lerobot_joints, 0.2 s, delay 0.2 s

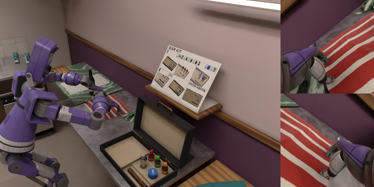R joints 91 31 -74 95 34 -78 67, 595 -80 15, 0 0 -100, 100 -6 0, 50, tips 15 14 124, 21 79 125, 4 79 125, -13 80 122. L joints 97 49 -80 92 49 -57 48, 613 214 15, -1 0 -100, -100 7 1, 51, tips 15 -14 125, 21 -79 125, 4 -79 125, -12 -80 122. Torso joints 410. Base. Camera -170 -1491 1077, 51 71 -48, 81 -59 0
{"right_j1.pos": 91.1, "right_j2.pos": 30.6, "right_j3.pos": -73.7, "right_j4.pos": 95.2, "right_j5.pos": 34.2, "right_j6.pos": -77.7, "right_j7.pos": 66.5, "right_grip.pos": 52, "right_thumb_x.pos": 14.8, "right_thumb_y.pos": 14.0, "right_thumb_z.pos": 124.4, "right_index_x.pos": 21.0, "right_index_y.pos": 79.2, "right_index_z.pos": 125.3, "right_middle_x.pos": 4.5, "right_middle_y.pos": 79.0, "right_middle_z.pos": 124.8, "right_ring_x.pos": -12.6, "right_ring_y.pos": 79.8, "right_ring_z.pos": 121.9, "left_j1.pos": 96.9, "left_j2.pos": 49.0, "left_j3.pos": -80.4, "left_j4.pos": 92.4, "left_j5.pos": 49.5, "left_j6.pos": -57.4, "left_j7.pos": 48.3, "left_grip.pos": 53, "left_thumb_x.pos": 15.3, "left_thumb_y.pos": -13.5, "left_thumb_z.pos": 124.7, "left_index_x.pos": 21.1, "left_index_y.pos": -78.7, "left_index_z.pos": 125.0, "left_middle_x.pos": 3.7, "left_middle_y.pos": -79.4, "left_middle_z.pos": 124.6, "left_ring_x.pos": -12.2, "left_ring_y.pos": -80.0, "left_ring_z.pos": 121.7, "t1.pos": 410.4, "forward.pos": 0.0, "left.pos": 0.0, "turn_left.pos": 0.0}

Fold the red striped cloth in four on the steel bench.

{"right_j1.pos": 90.7, "right_j2.pos": 30.4, "right_j3.pos": -73.9, "right_j4.pos": 94.6, "right_j5.pos": 33.9, "right_j6.pos": -77.2, "right_j7.pos": 66.5, "right_grip.pos": 50, "right_thumb_x.pos": 14.8, "right_thumb_y.pos": 16.6, "right_thumb_z.pos": 124.3, "right_index_x.pos": 21.0, "right_index_y.pos": 76.8, "right_index_z.pos": 125.3, "right_middle_x.pos": 3.7, "right_middle_y.pos": 76.6, "right_middle_z.pos": 125.4, "right_ring_x.pos": -12.6, "right_ring_y.pos": 77.4, "right_ring_z.pos": 121.9, "left_j1.pos": 96.5, "left_j2.pos": 48.7, "left_j3.pos": -80.5, "left_j4.pos": 91.7, "left_j5.pos": 49.3, "left_j6.pos": -56.8, "left_j7.pos": 48.2, "left_grip.pos": 50, "left_thumb_x.pos": 15.2, "left_thumb_y.pos": -16.6, "left_thumb_z.pos": 124.7, "left_index_x.pos": 21.1, "left_index_y.pos": -76.7, "left_index_z.pos": 126.1, "left_middle_x.pos": 3.7, "left_middle_y.pos": -77.2, "left_middle_z.pos": 125.7, "left_ring_x.pos": -12.2, "left_ring_y.pos": -77.5, "left_ring_z.pos": 121.7, "t1.pos": 410.2, "forward.pos": -0.2, "left.pos": 0.0, "turn_left.pos": 0.0}
